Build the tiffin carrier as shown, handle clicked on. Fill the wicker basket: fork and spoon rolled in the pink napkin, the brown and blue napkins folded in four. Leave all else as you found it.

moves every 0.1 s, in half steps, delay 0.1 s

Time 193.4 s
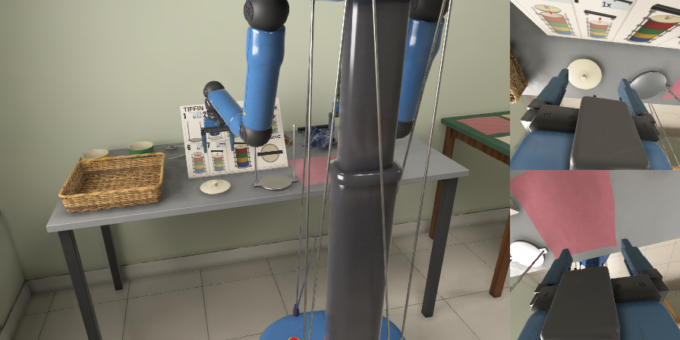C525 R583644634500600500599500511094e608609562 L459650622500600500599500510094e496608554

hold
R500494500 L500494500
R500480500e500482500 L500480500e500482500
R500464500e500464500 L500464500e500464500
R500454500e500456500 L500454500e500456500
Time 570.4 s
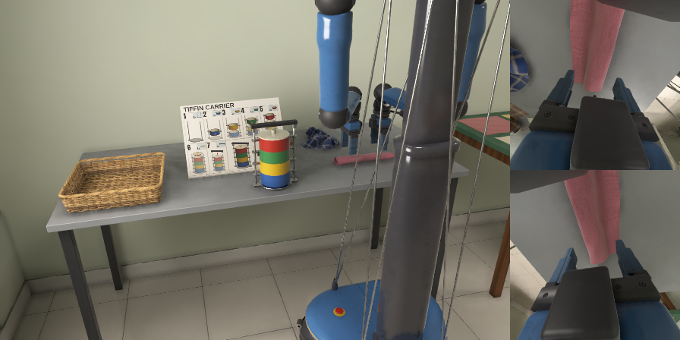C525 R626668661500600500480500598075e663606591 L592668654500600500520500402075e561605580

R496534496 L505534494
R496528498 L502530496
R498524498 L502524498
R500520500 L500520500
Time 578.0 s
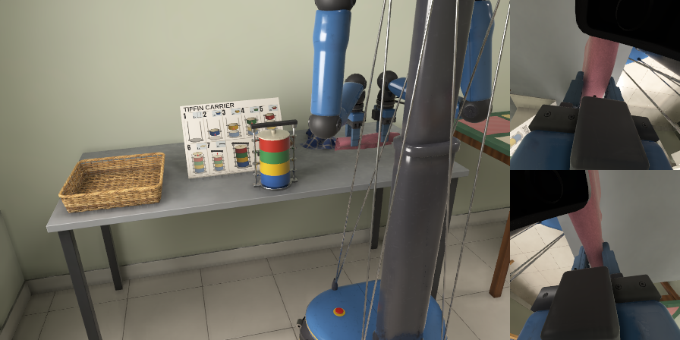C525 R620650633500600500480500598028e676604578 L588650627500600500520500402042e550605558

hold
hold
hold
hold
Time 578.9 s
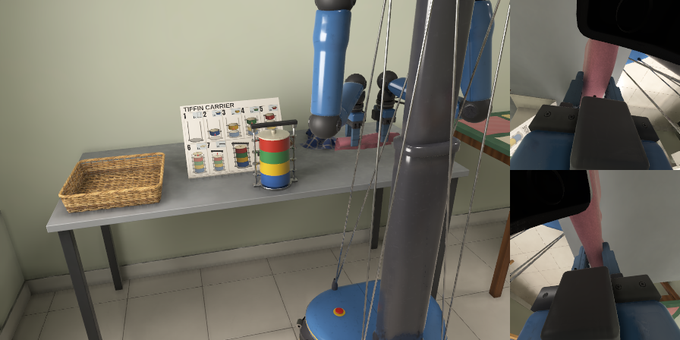C525 R620650633500600500480500598028e676604578 L588650627500600500520500402042e550605558

hold
hold
hold
B499501500
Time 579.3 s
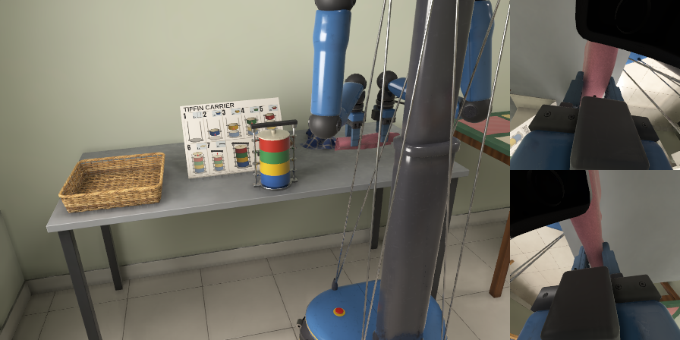C525 R620650633500600500480500598028e676604578 L588650627500600500520500402042e550605558

B498501500
R500498500 B496502500
B494502500
L500498498 B493503500
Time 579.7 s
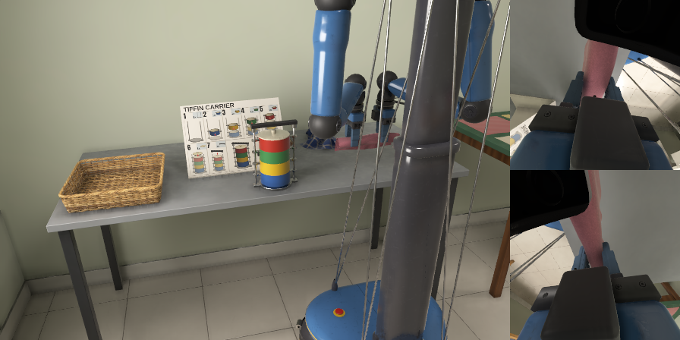C525 R619650632500600500480500598028e676604577 L588650625500600500520500402042e550605557

B493503500
B492504500
B491504500
R500500500 B491504500
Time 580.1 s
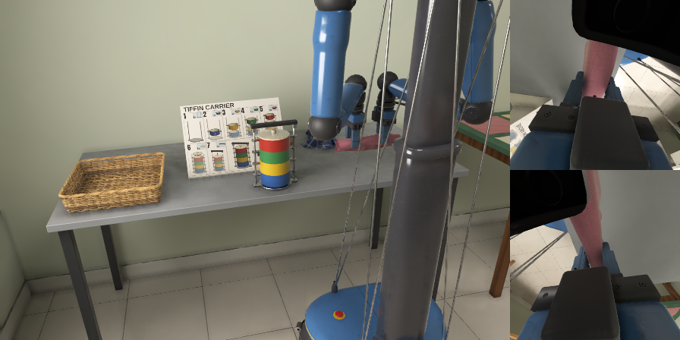C525 R619650629500600500480500598028e675604574 L587650622500600500520500402042e549605553

B491504499
B491504499
B491504500
B492503500
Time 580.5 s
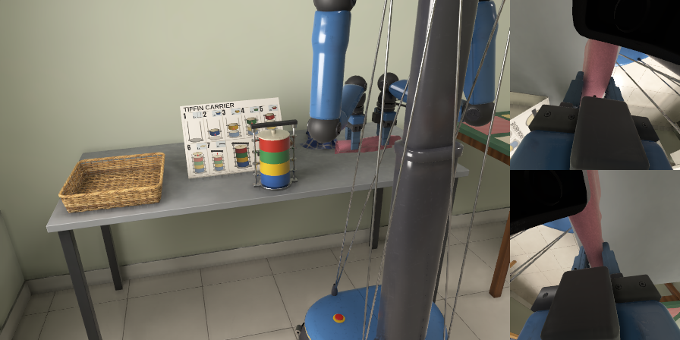C525 R618650625500600500481500598028e674604570 L586650618500600500520500402042e548605549

B493503500
B494503500
B494503500
B496502500
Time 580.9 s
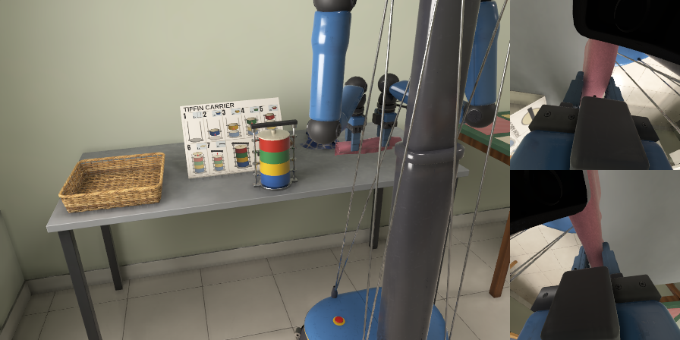C525 R617650621500600500480500598028e674604566 L586650614500600500520500402042e547605546

B498501500
hold
B499500500
B498501500
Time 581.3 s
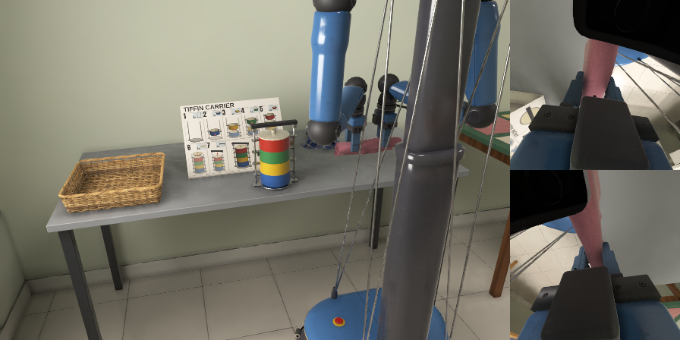C525 R617650620500600500480500598028e673604565 L585650613500600500520501402042e547605544

B496501500
B495502500
B493503500
B493504500
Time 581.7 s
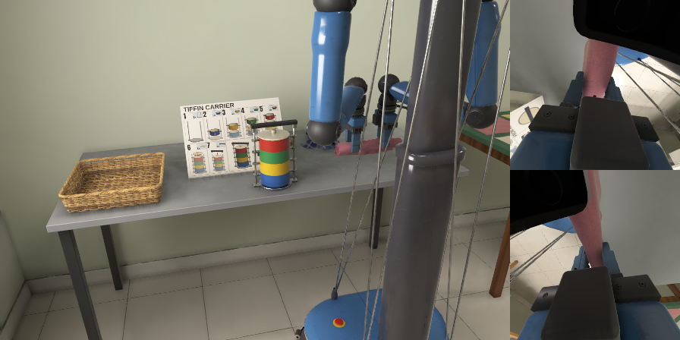C525 R617650618500600500480500598028e673604563 L585650611500600500520500402042e547605543

B492504500
B491504500
B491504500
B491503500
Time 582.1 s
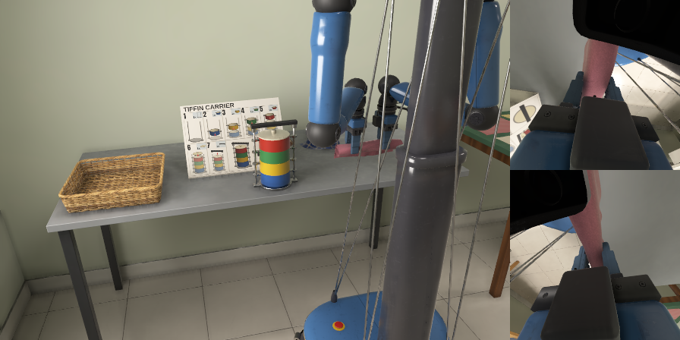C525 R616650615500600500480500598028e672604559 L584650608500600500520500402042e546605539

B491503499
B491504499
B492504500
B493503500
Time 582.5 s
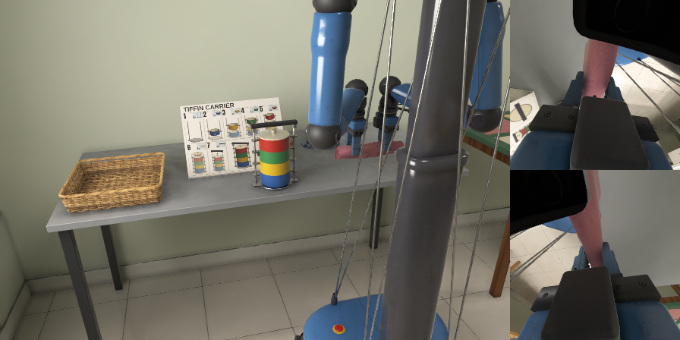C525 R615650610500600500481500598028e671604555 L584650603500600500520500402042e545605535

B494503500
B495503500
B496502500
hold
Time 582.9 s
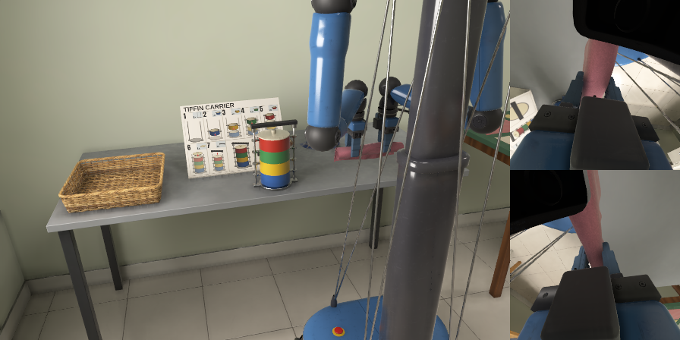C525 R614650607500600500481500598028e671604552 L583650600500600500520500402042e544605532

hold
B499500500
B497501500
B496502500
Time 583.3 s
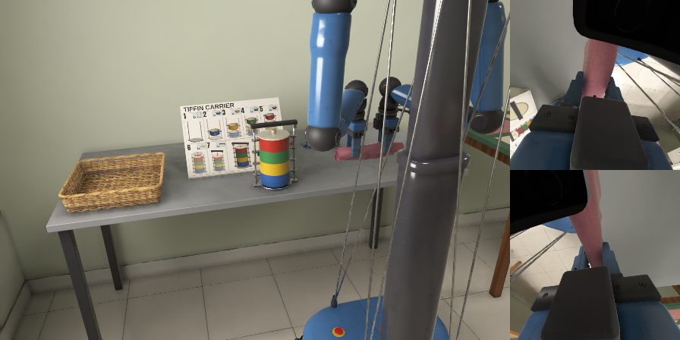C525 R614650607500600500481500598028e671604552 L583650600500600500520500402042e544605531

B495502500
B494503500
B492503500
B492504500
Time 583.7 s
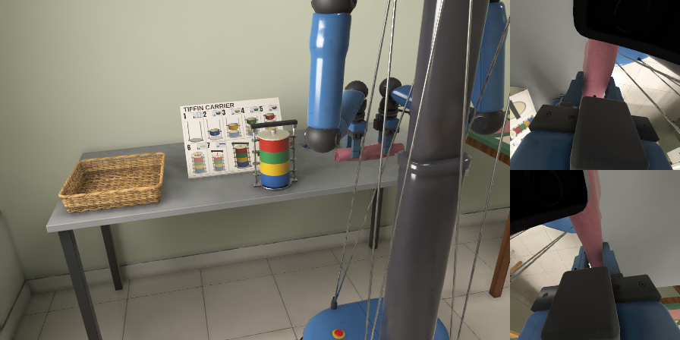C525 R614650604500600500481500598028e670604549 L582650598500600500520500402042e544605529

B491504500
B491504500
B491504500
B491504500
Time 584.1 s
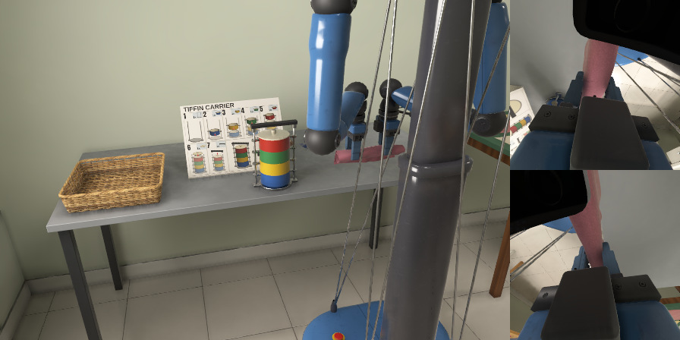C525 R613650600500600500481500598028e669604545 L582650594500600500520500402042e543605525

B491504499
B492503499
B493503500
B494503500
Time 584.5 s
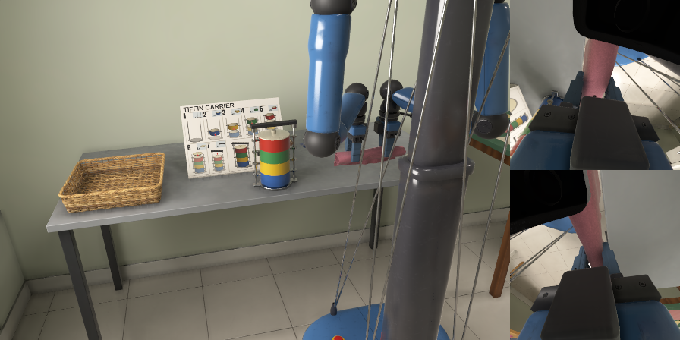C525 R612650596500600500481500598028e668604541 L581650589500600500520501402042e542605521

B495503500
B496502500
hold
B499500500
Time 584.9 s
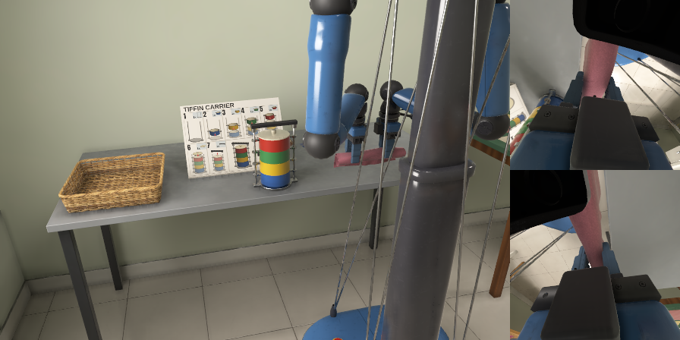C525 R611650594500600500481500598028e668604538 L580650587500600500520500402042e541605518

B498500500
B496501500
B494503500
B493504500
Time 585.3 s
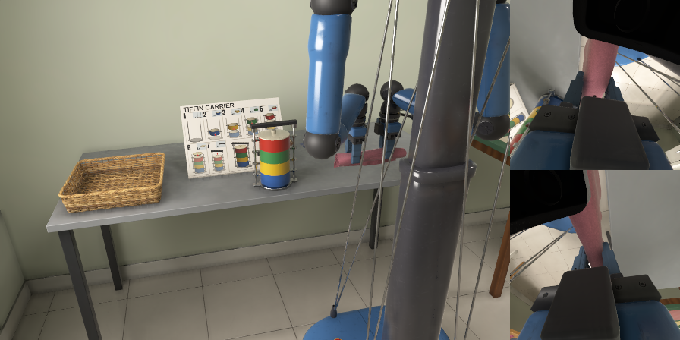C525 R612650593500600500481500598028e668604537 L580650586500600500520500402042e542605517

B492504500
B492503500
B493503500
B495502500
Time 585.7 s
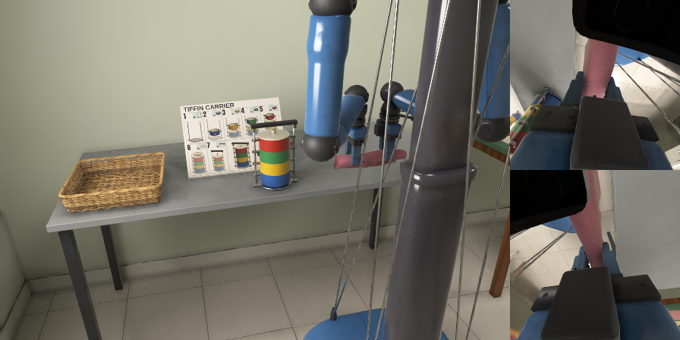C525 R610650589500600500481500598028e667604534 L579650582500600500520501402042e541605514

B497501500
hold
B500501500
hold
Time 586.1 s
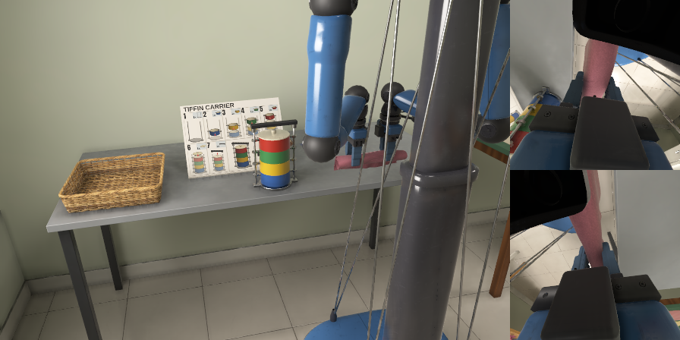C525 R610650587500600500481500598028e667604532 L579650581500600500520501402042e540605512

B500502500
B500503500
B500504500
B500504500
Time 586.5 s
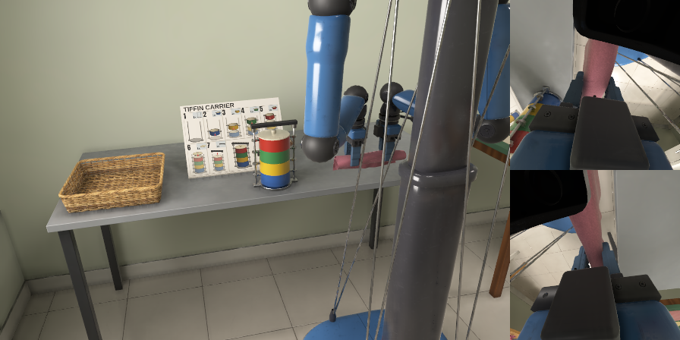C525 R609650587500600500481500598028e666604532 L578650581500600500520500402042e540605512

B500504500
B500505500
B500506500
B500507500
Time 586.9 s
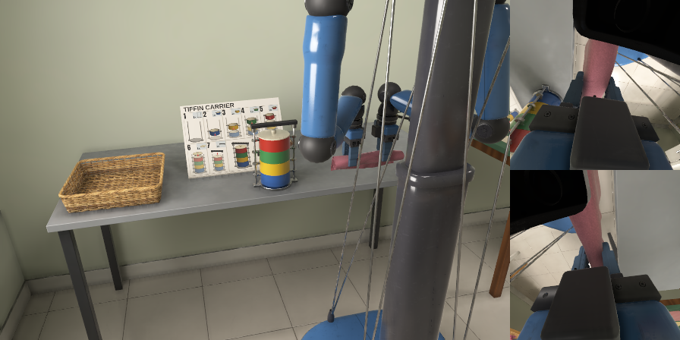C525 R608650587500600500481500598028e664604532 L576650580500600500520500402042e538605512

B500507500
B500507500
B500507500
B500508500
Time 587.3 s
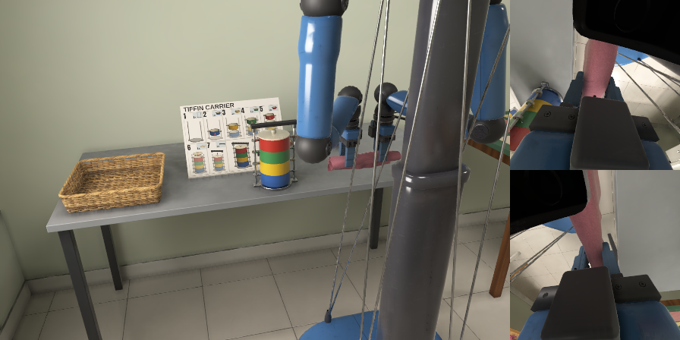C525 R604650586500600500481500598028e661604531 L573650580500600500520500402042e535605511

B500509500
B500509500
B500509500
B500510500
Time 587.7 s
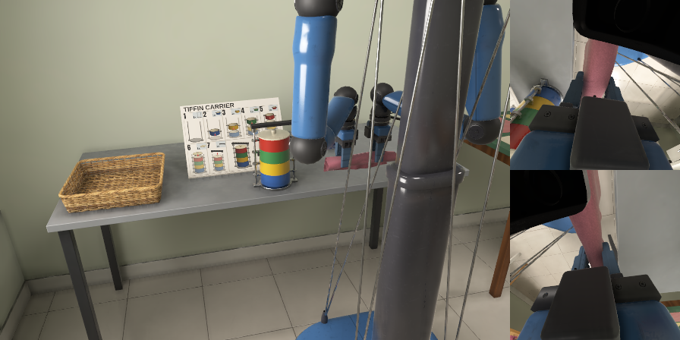C525 R601650586500600500481500598028e657604530 L570650579500600500520500402042e531605510

B500510500
B500510500
B500510500
B500511500
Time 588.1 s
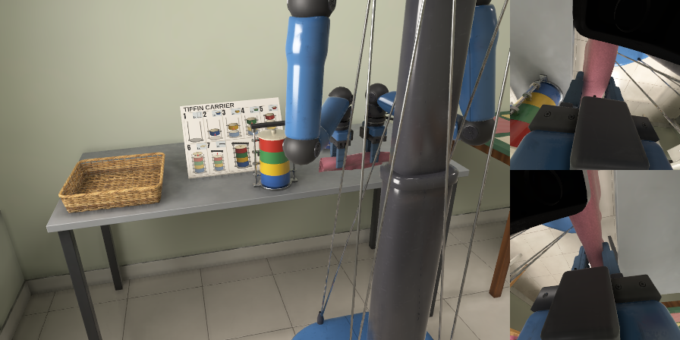C525 R596650585500600500481500598028e653604530 L565650578500600500520500402042e527605509

B500511500
B500511500
B500511500
B500511500
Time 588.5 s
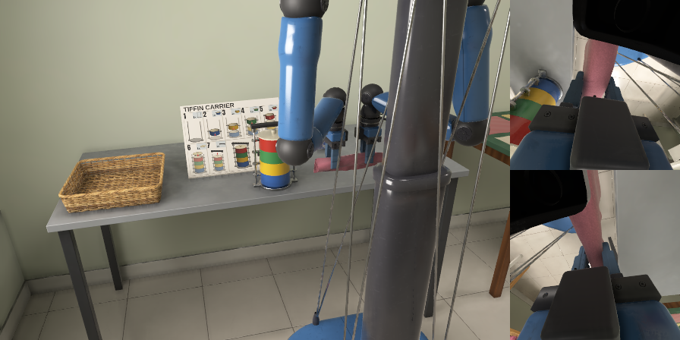C525 R592650584500600500481500598028e648604529 L560650577500600500520500402042e522605508

B500511500
B500511500
B500510500
B500510500
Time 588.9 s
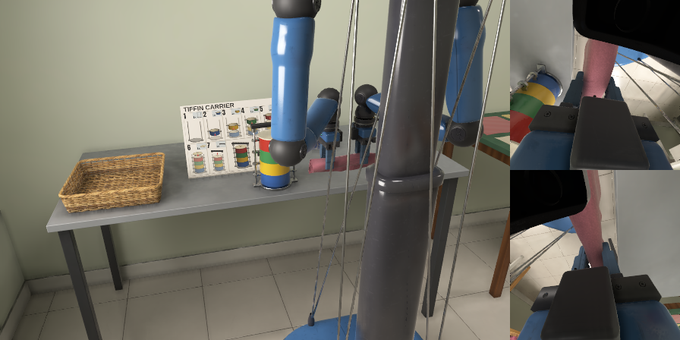C525 R587650583500600500481500598028e644604528 L555650576500600500520500402042e517605507

B500510500
B500510500
B500510500
B500510500
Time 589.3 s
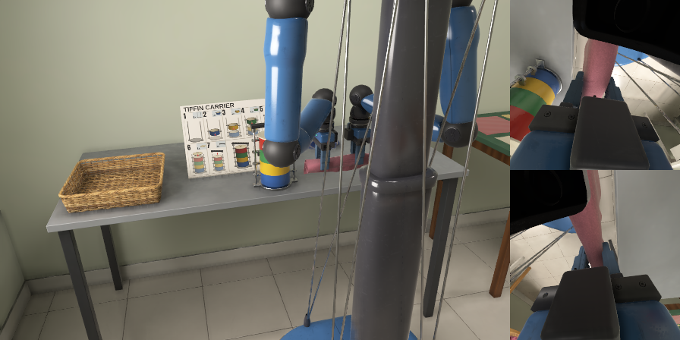C525 R583650582500600500481500598028e639604527 L552650575500600500520500402042e513605506

B500509500
B500509500
B500508500
B500508500
